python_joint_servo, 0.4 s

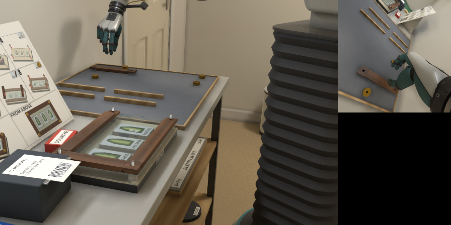R joints 19 67 52 94 -72 -72, 375 -680 100, 4 -7 -100, 87 50 0, 38, tips 15 21 124, 24 73 125, 6 74 126, -10 40 66, -21 39 60. Torso joints 389. Base. Camera 1321 568 434, -67 -66 -35, -71 70 3
arm.servo_j([0.325, 1.168, 0.899, 1.634, -1.254, -1.256])
arm.gripper.move(0.038)
arm.move_thumb(0.015, 0.021, 0.124)
arm.move_index(0.024, 0.073, 0.125)
arm.move_middle(0.006, 0.074, 0.126)
arm.move_ring(-0.010, 0.040, 0.066)
arm.move_little(-0.021, 0.039, 0.060)
torso.move(0.389)
base.move(0.000, 0.000, 0.000)

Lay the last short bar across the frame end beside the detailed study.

arm.servo_j([0.331, 1.165, 0.898, 1.629, -1.257, -1.255])
arm.move_middle(0.007, 0.073, 0.126)
arm.move_little(-0.021, 0.039, 0.059)
base.move(-0.010, -0.008, -0.015)
